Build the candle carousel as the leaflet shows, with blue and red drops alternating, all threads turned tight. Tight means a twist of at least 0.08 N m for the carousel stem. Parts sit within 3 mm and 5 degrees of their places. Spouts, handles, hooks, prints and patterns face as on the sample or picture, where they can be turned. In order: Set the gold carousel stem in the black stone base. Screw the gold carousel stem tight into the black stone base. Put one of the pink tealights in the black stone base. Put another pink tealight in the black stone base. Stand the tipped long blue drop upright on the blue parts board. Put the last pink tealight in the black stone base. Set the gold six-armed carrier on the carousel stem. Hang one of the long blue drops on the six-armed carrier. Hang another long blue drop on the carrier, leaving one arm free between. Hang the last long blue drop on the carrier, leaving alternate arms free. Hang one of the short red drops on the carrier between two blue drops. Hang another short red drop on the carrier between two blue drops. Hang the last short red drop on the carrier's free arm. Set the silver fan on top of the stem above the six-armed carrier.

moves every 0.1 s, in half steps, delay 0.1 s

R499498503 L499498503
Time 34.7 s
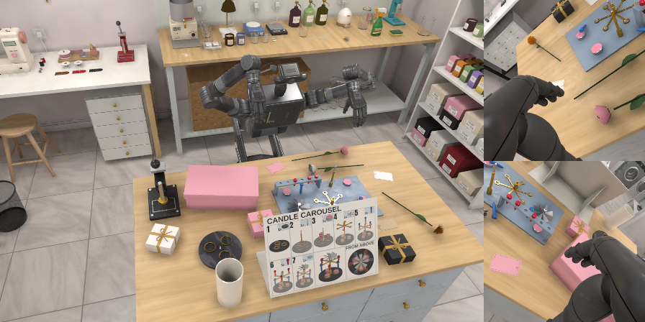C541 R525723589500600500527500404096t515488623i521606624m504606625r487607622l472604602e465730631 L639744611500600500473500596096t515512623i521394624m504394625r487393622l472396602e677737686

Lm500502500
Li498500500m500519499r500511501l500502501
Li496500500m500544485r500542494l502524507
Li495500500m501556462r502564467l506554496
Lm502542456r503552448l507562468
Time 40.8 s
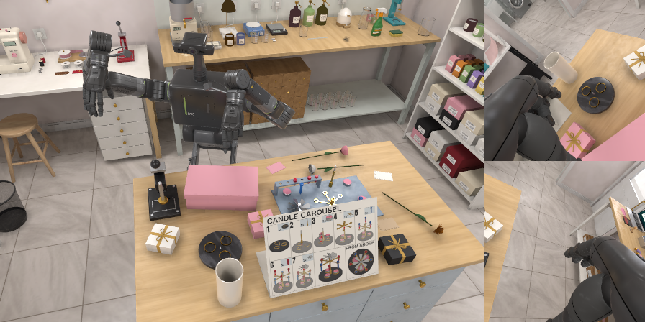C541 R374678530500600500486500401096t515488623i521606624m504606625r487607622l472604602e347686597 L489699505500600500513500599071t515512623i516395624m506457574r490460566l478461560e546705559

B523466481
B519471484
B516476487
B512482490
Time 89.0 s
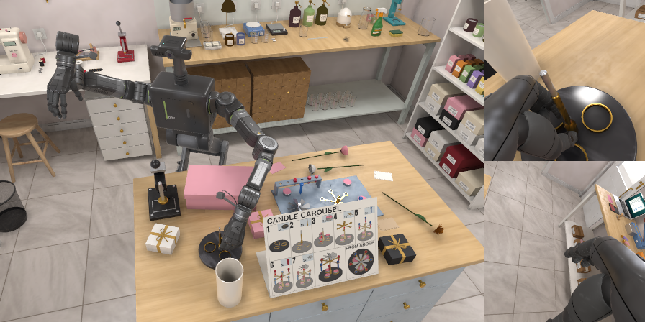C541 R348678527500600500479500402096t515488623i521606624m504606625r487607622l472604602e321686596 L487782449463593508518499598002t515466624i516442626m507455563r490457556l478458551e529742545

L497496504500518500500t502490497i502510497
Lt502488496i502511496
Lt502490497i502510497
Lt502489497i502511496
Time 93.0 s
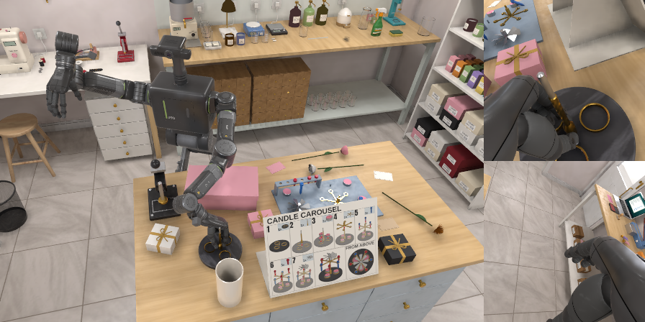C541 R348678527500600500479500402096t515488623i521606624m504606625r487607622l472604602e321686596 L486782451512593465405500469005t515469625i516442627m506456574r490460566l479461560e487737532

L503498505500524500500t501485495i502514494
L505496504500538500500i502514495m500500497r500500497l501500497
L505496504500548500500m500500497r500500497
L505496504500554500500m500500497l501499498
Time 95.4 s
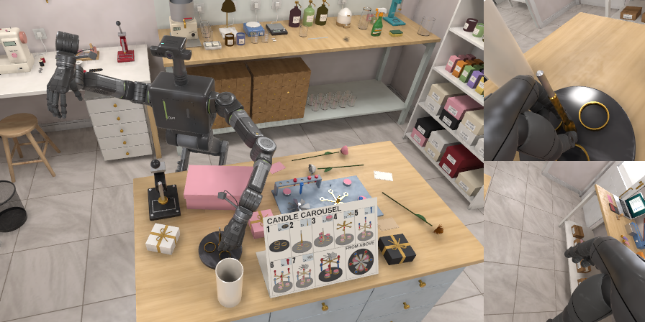C541 R348678527500600500479500402096t515488623i521606624m504606625r487607622l472604602e321686596 L487782449464593510526500596003t515467624i516442626m507455562r490457555l478458551e528742544

hold
hold
Lt500491497i502511496
L502496504501498502500t500497499i501504499
Lt500501500i500499500
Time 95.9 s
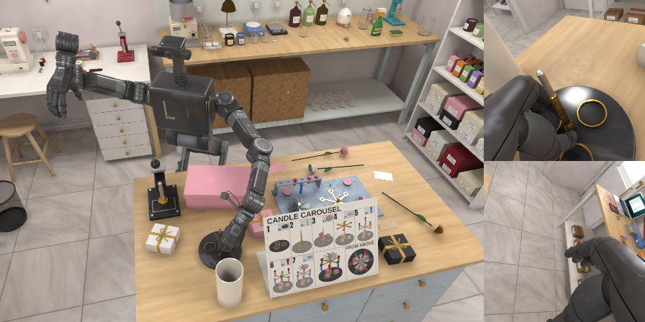C541 R348678527500600500479500402096t515488623i521606624m504606625r487607622l472604602e321686596 L487782449465593513534500594003t515467624i516442626m507455562r490457555l478458551e525742542

L501496502500496500500i500499500
L499496503500482500500t500502500i500499500
L500498504500466500500t500503500i499498500e536496522
L501498506500448500500t500506500i499493499m500500502r500501501l500501501
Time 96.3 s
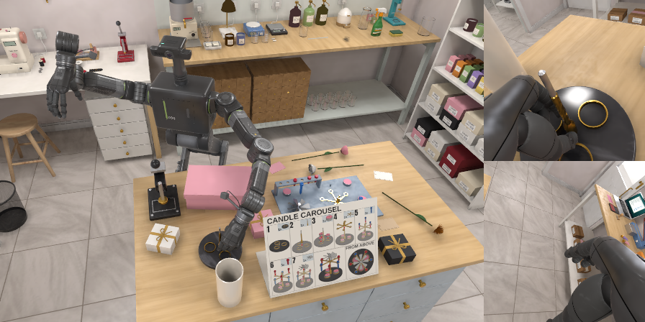C541 R348678527500600500479500402096t515488623i521606624m504606625r487607622l472604602e321686596 L487782449464593511529500596006t514469624i516440626m507455562r490457555l478458551e526742543

L499498507500436500500i499493499r500501502
L497498508500430500500t501502500i500495499m500502507r500502506l501502505
L497496508500428500500i500498500m500502508r500501504l501501504
L497498506500424500500r500501507l501501506
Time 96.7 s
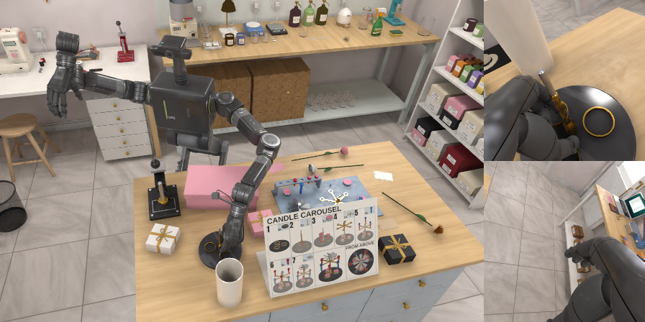C541 R348678527500600500479500402096t515488623i521606624m504606625r487607622l472604602e321686596 L487782450463593496487500599014t514474624i515433625m507455565r490458558l478459552e535740548

L497498506500418500500i500501500m499499504r500501505
L497496506498414501500m499500502l501501504
L494494505498410501500m500500502r500500502l500500502
L494496505500410500500m500500502r500500501
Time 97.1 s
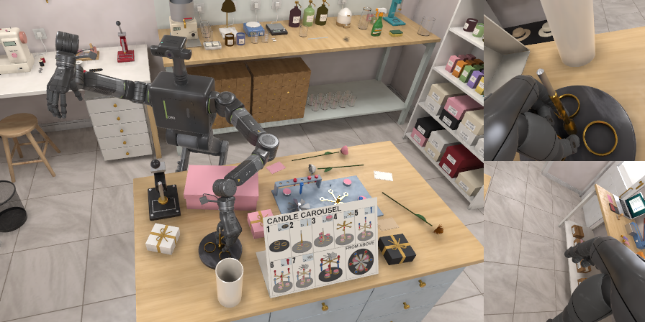C541 R348678527500600500479500402096t515488623i521606624m504606625r487607622l472604602e321686596 L487782450471593476436500576013t515473624i515433625m506456572r490460565l479461558e531740546

L494496505502410499500
L494498505502410499500e393496455
L493498504500412500500l501500500e381494458
L493498504500416500500e371492466
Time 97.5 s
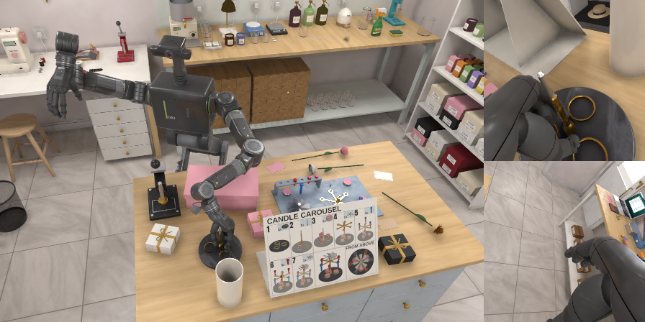C541 R348678527500600500479500402096t515488623i521606624m504606625r487607622l472604602e321686596 L487782450491593463403500523013t515473624i515433625m506457574r490460566l478461560e514740537

L494498505503430501500e378486478
L496496505503448501500
L498496505500472500500
L500498504
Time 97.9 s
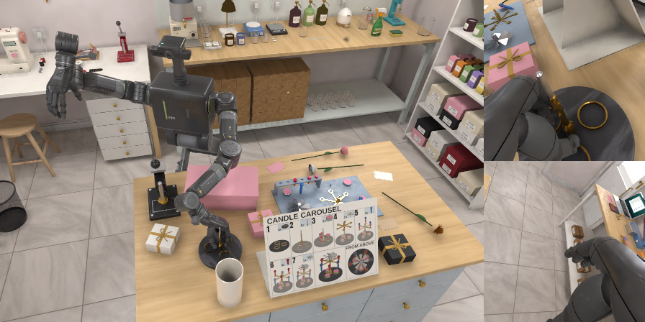C541 R347678527500600500479500402096t515488623i521606624m504606625r487607622l472604602e321686596 L486782451510593464404500473013t515473624i515433625m506457574r490460566l479461559e490738532

hold
hold
hold
L501498502500498500500t500496500i500504500
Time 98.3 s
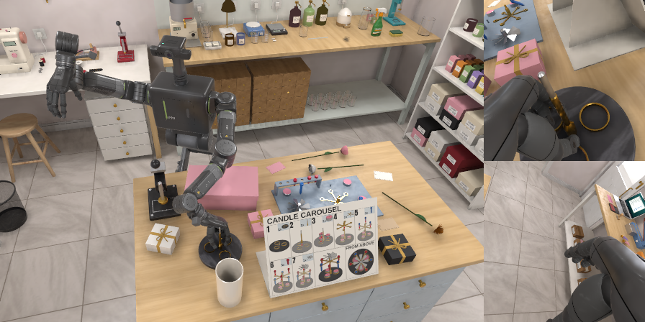C541 R348678527500600500479500402096t515488623i521606624m504606625r487607622l472604602e321686596 L486782451511593464405500469013t515473624i515433625m506457574r490460566l479461559e487737532

L502498504
Li500504500
L502498504500502500500t499497500i500505500
L502498504t499497500i500505500
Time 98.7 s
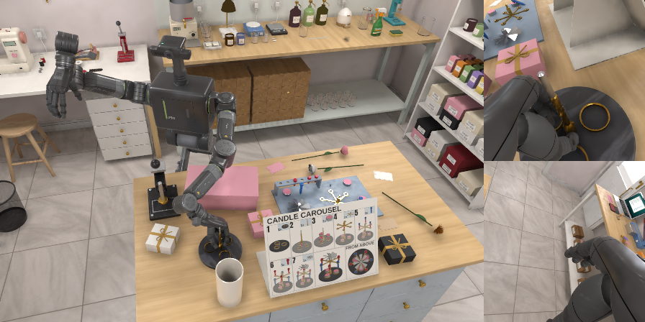C541 R347678527500600500479500402096t515488623i521606624m504606625r487607622l472604602e321686596 L486782451512593464405500468008t515470624i515437625m506457574r490460566l479461559e487737532

L503498505500502500500t500496500i501505500
L503498505500512500500t500501500i500505500
L505498504500524500500t500499500i500501500
L506498503500538500500t500494498i501506498m500500499r500500499l500500499
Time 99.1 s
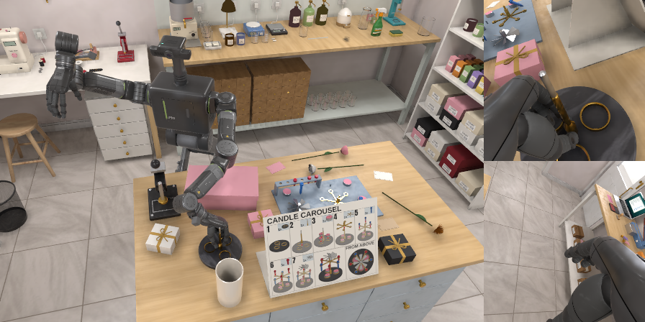C541 R347678527500600500479500402096t515488623i521606624m504606625r487607622l472604602e321686596 L486782451511593464404500472005t515468625i516441626m506456574r490460566l479461559e490738532

L506498503500550500500t501488496i502509496m500500497r500500497l500500497
L506498503500556500500t501485495i502512495
L505496502500556500500t501486496i502511496m500500497r500500497
L504494500500554500500m500500497r500500497l501499498e571496524
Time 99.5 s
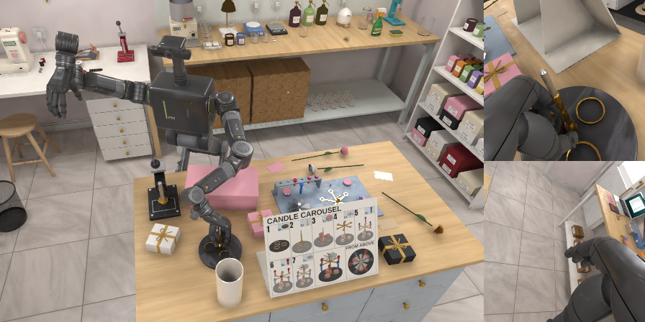C541 R348678527500600500479500402096t515488623i521606624m504606625r487607622l472604602e321686596 L487782451499593463400500505003t516468624i516443625m506456572r490460563l479461557e507740535

L505494497499556503500t501490497i502509497m500500497l501499498
L505494497499556503500t501494498i501506498m500500497r500500497l501499498
L505494497500556500500t501495499i501505499m500500497r500499497l500500498
L504494495500556500500i500504499m500500497l500500498
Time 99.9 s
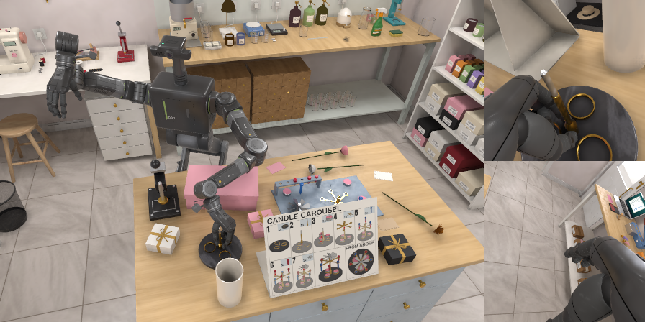C541 R348678527500600500479500402096t515488623i521606624m504606625r487607622l472604602e321686596 L487782451484593467410500543003t515467624i516442625m506456568r490460561l479460555e521740541

L503494496498556501500
L503494496498556501500r500499499e539496523
L503496496498556501500r500499500
L502496495500556500500
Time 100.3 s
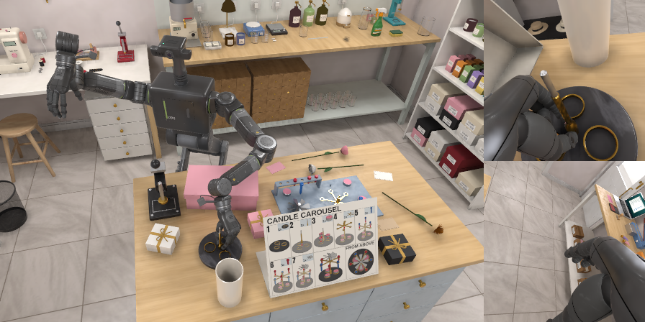C541 R348678527500600500479500402096t515488623i521606624m504606625r487607622l472604602e321686596 L487782450472593476434500575003t515468624i516442625m506456566r490459558l479460553e531740546

L500496496500556500500t501493498i501505498
L500496496500556500500t501491498i501506498
L498496496500556500500t502493498i501505498m500499499r500499499l500499499
L496496497498556501500t501493498i500504499l500499500
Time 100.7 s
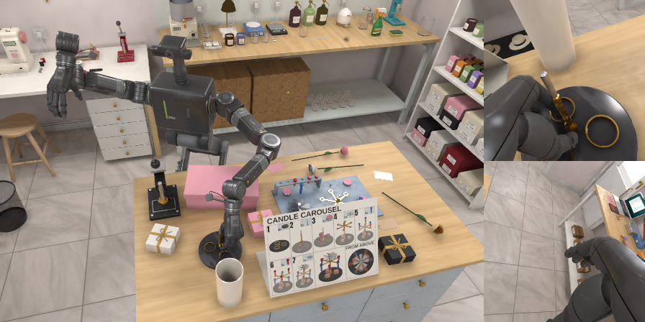C541 R348678527500600500479500402096t515488623i521606624m504606625r487607622l472604602e321686596 L488782450465593489469499595003t515468624i516443625m506456566r490458558l479460553e535740548

L496496500498556501500
L496496500500556500500m500501501r500501501l500500501
L496498500500556500500
L494498501498546501500t501494499i501505498
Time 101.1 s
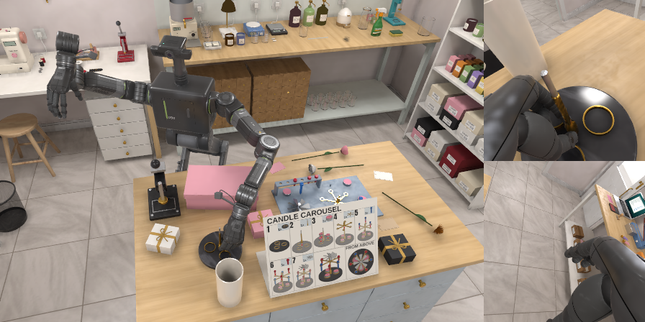C541 R348678527500600500479500402096t515488623i521606624m504606625r487607622l472604602e321686596 L487782449463593504509499600004t515467624i516442626m506455565r490457558l478459553e532742547

L496498502498534501500t502493498i501506498
L497498504499520498500t502492498i501508497m500499499r499499499l501500499
Lt502491497i502509497m500499498r499499498
Lt502490497i502510497l500500498
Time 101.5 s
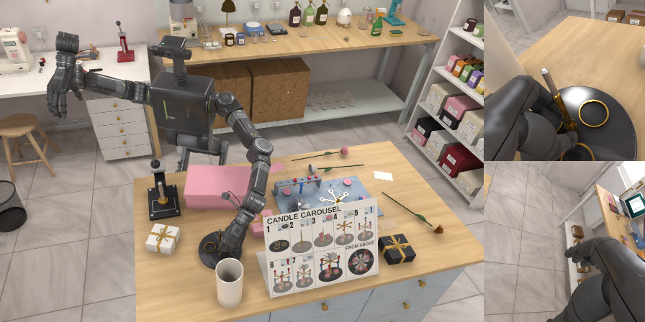C541 R348678527500600500479500402096t515488623i521606624m504606625r487607622l472604602e321686596 L487782449464592513534500594003t515467624i516442625m506456566r490458559l478459553e524742542

Lt502489497i502512496m500500498r500499498
Lt502488497
Lt501494498i501506498
L497496504500498500500t500501500i501500500m500500501r500501501l500500501
Li500499500
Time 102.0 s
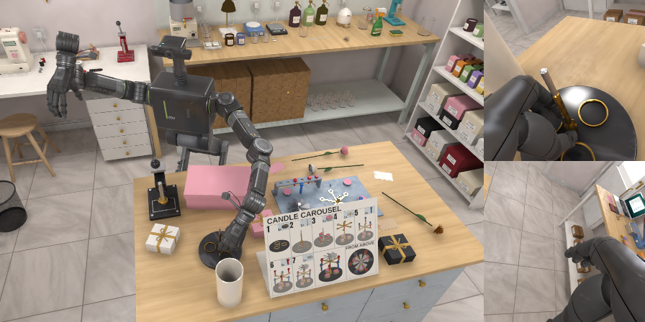C541 R348678527500600500479500402096t515488623i521606624m504606625r487607622l472604602e321686596 L487782449464593513534500594003t515466624i516442625m507455563r490457556l478459551e524742542

Lt501502500i500498500
L498498505501490497500t501502500i500498500e513494507
L498498505502474499500t501502500i500497500
L500498504500456500500t500504500i499495500m500500502r500500502l501501502
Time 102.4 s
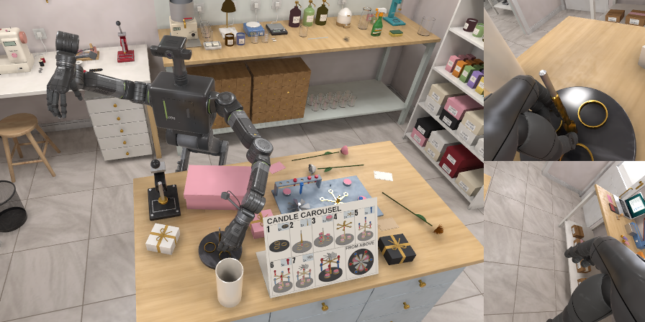C541 R348678527500600500479500402096t515488623i521606624m504606625r487607622l472604602e321686596 L487782449464593512531500595007t515469624i516439625m507455564r490458557l478459552e525742543

L503500505500440500500t500503500i499495500m500503504r500500504l501502503
L502500508500432500500t500502500m500502505r500501503l501501502
L498498510500428500500m500500503r500500502l501502503
L496496509500428500500m500500502r500502504l501501503
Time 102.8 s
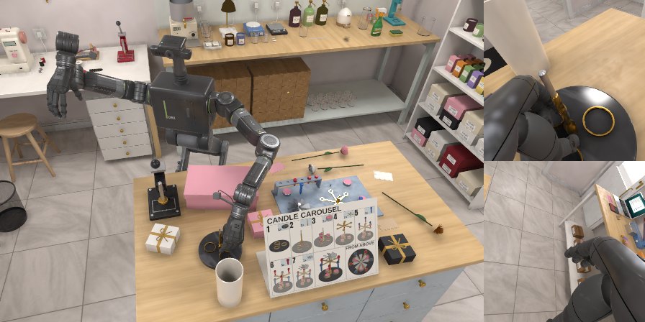C541 R348678527500600500479500402096t515488623i521606624m504606625r487607622l472604602e321686596 L487782450463593498493500600011t515472624i515434626m507457568r490458560l478460555e534740548

L497496506500422500500m500500502
L498496505500416500500m500500502r500502503
L497496506500412500500m500500502r500500502l500500501
L495496507500410500500m500500502l500500501
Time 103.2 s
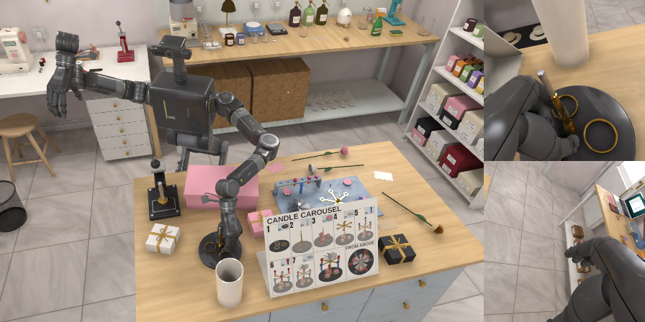C541 R348678527500600500479500402096t515488623i521606624m504606625r487607622l472604602e321686596 L487782450470593479442500581012t515473624i515434626m507457571r490460564l479462558e532740547

L494498505500410500500m500500502l500500501
L493498504500410500500m499500502l500499501e402496454
L493498504502410499500m499499502r500500501e387492457
L493496504502412499500e372490463
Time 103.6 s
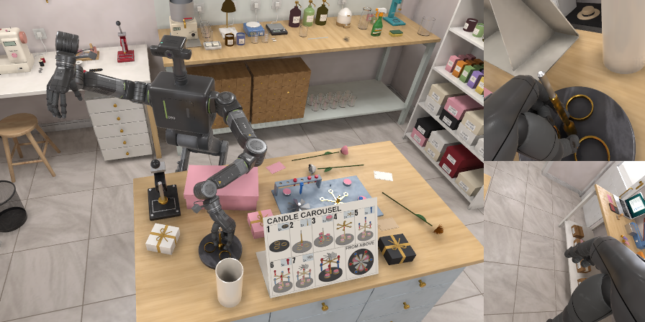C541 R348678527500600500479500402096t515488623i521606624m504606625r487607622l472604602e321686596 L487782450488592464405500531012t515473624i515434626m507457573r490460565l479461559e517740538

L494498505502424499500
L494498505500440500500
L497500506500460500500
L500496504500480500500
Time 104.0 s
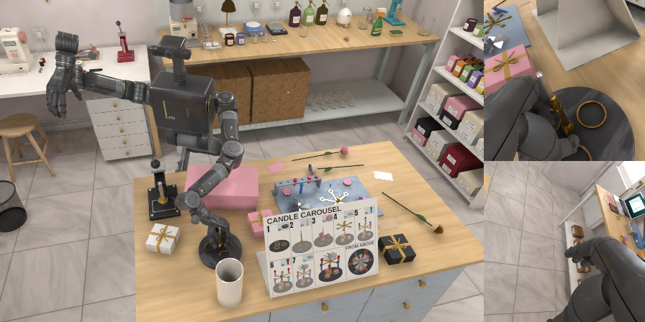C541 R348678527500600500479500402096t515488623i521606624m504606625r487607622l472604602e321686596 L486782451509593463403500477012t515473624i515433626m506456574r490460566l478461559e492738533

hold
hold
L501500502
hold
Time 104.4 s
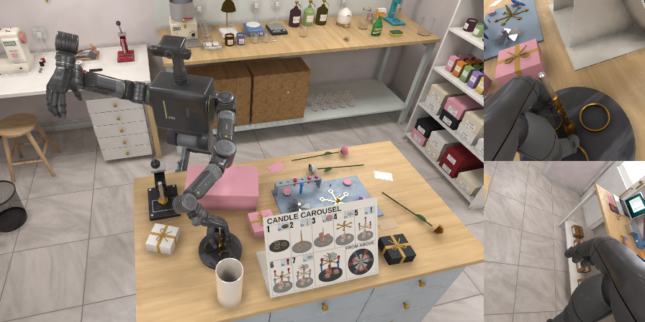C541 R348678527500600500479500402096t515488623i521606624m504606625r487607622l472604602e321686596 L486782451512593464405500468012t515473624i515433626m506456574r490460566l478461559e487737532

hold
Lt500498500i500503500
L502498504500498500500t500496500i500506500
L503498505500500500500t500496500
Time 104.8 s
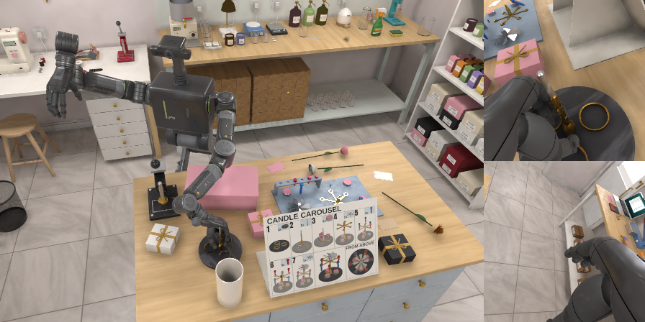C541 R347678527500600500479500402096t515488623i521606624m504606625r487607622l472604602e321686596 L486782451512593464405500468012t515472624i515434626m506456574r490460566l478461559e486737532

Lt500496500i500506500
Lt500496500i501506500
L502498504500502500500t500501500i501506500
L502498504500512500500t500498499i500504498
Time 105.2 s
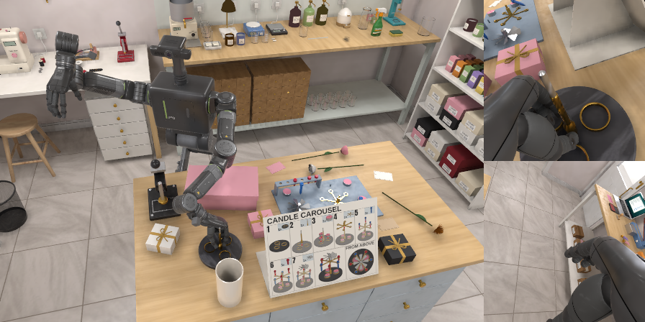C541 R348678527500600500479500402096t515488623i521606624m504606625r487607622l472604602e321686596 L486782451512593464405500469005t515469624i516440626m506456574r490460566l478461559e487738532

L503498505500524500500t501492498i501508497m500500498r500500498l501500499
L505498504501538502500t501487496i502512495m500500497r500500497l501500497
L505496504501550502500t501487496
L504496503500556500500i502513495m500500497r500500497e586502518
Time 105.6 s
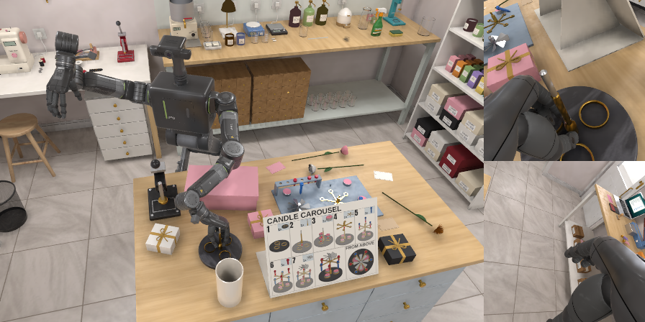C541 R348678527500600500479500402096t515488623i521606624m504606625r487607622l472604602e321686596 L486782451506593463401500484003t516468624i516442625m506456573r490460565l479461558e497739533

L504496500498556501500m500500497r500500497l501500498
L504494500498556501500m500500497l501500498
L504494500500556500500t500492498i501508497m500500497r500500497l500500498
L504494498500556500500t500495499i501505499m500500497l500500498
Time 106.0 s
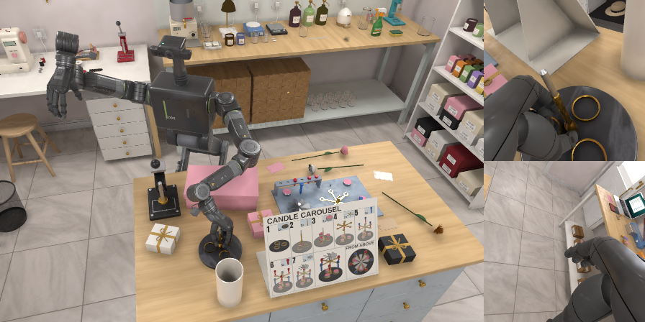C541 R348678527500600500479500402096t515488623i521606624m504606625r487607622l472604602e321686596 L487782451491593464403500524003t516467624i516443625m506456570r490460561l479461555e515740538

L504494498500556500500m500500497r500499498l500499498
L504494498498556501500l500499499e552494527
L504496498499556503500i501507498
L503494496501556502500r500498499l500499500
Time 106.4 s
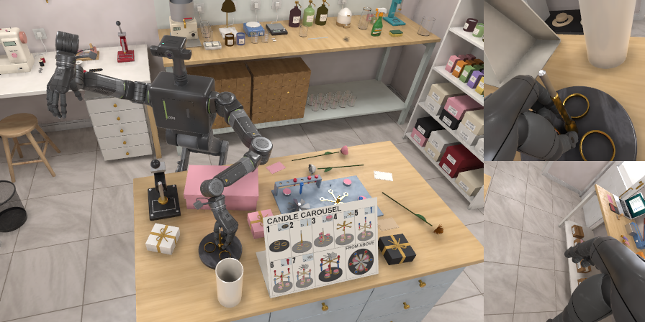C541 R348678527500600500479500402096t515488623i521606624m504606625r487607622l472604602e321686596 L487782451478593470420500561004t515468624i516442626m506456566r490460559l479460553e527740543

L503494496500556500500
L501496497500556500500
L501496497500556500500
L501496497498556501500
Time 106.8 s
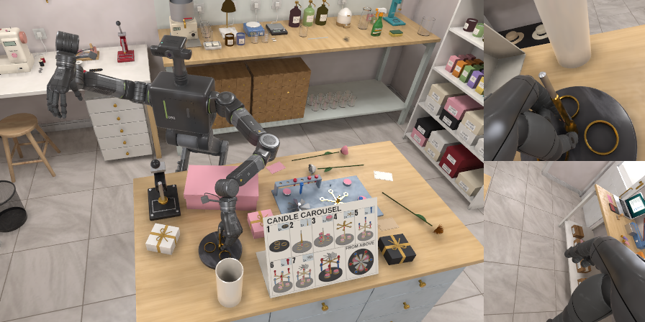C541 R348678527500600500479500402096t515488623i521606624m504606625r487607622l472604602e321686596 L487782450468593482451499587004t515468624i516442626m506456566r490458558l479459553e533740548

L499496498498556501500
L497496499500556500500
L496496500500556500500
L496496500500558500500
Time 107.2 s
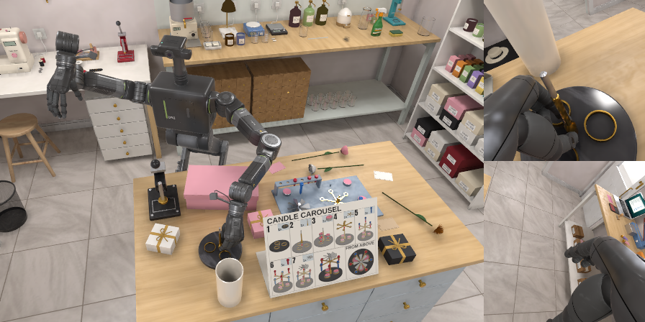C541 R348678527500600500479500402096t515488623i521606624m504606625r487607622l472604602e321686596 L487782450463593496489499599004t515468624i516442626m506456566r490458558l479459553e534741548

L496498500500556500500
L496498502498546501500
L497498504497534499500t501492498
L499498503499518498500t501494498i501506498
